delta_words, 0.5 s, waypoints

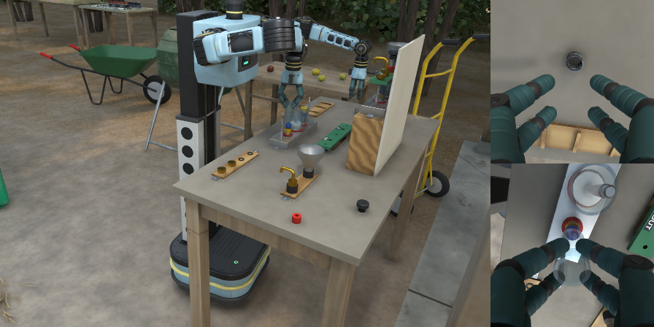R 187 479 1458, 0 100 0, 98 0 -22, 5, tips 19 -10 130, 19 11 130, -19 15 130, -19 -16 130. L 544 546 1819, 0 100 0, -39 0 -92, 33, tips 19 24 131, 19 -24 131, -19 -24 131, -19 25 131. Base. Camera 1481, 1 46 89, 100 -3 0

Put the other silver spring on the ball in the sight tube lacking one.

R right 1 down 11 away 1 tipnear 1 tipleft 1 close 5t500504498i500491496m500490496r500511496 L right 1 down 35 near 2 close 1t500500500i500500500m500499500r500500500
